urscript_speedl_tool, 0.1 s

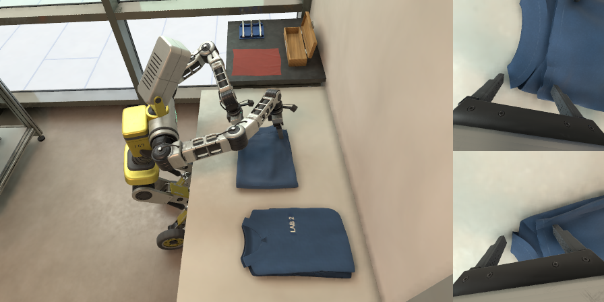R 196 1133 1028, 22 97 -6, -3 -5 -100, 97. L 14 1133 1033, 30 95 -6, -3 -5 -100, 97. Base. Camera 1959, -5 78 62, 100 6 0

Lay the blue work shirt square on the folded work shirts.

speedl(in_tool([-0.001, 0.000, 0.006, 0.00, 0.00, 0.00]), a=5) # right
rq_move(29) # right
speedl(in_tool([-0.005, -0.001, 0.015, 0.00, 0.00, 0.00]), a=5) # left
rq_move(30) # left
set_base([0.000, 0.000, 0.00])
